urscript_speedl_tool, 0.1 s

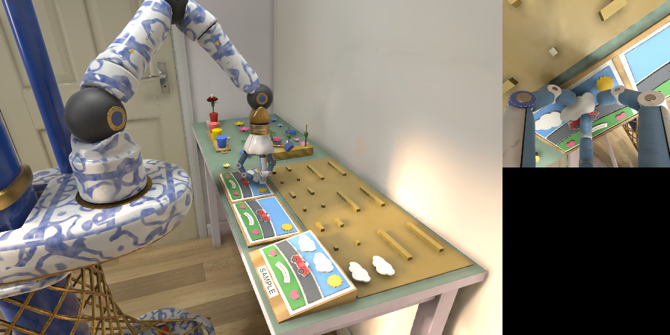R 9 451 825, -4 99 -13, -72 -12 -69, 32, tips 0 -24 133, 21 12 132, -21 12 132. Base. Camera 470, -1 44 90, 100 3 0

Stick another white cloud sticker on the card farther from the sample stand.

speedl(in_tool([-0.002, -0.001, 0.022, 0.01, 0.01, -0.09]), a=5)
rq_move(198)
set_thumb([0.000, 0.000, 0.000])
set_index([0.000, 0.000, 0.000])
set_middle([0.000, 0.000, 0.000])
set_base([0.000, 0.000, 0.00])
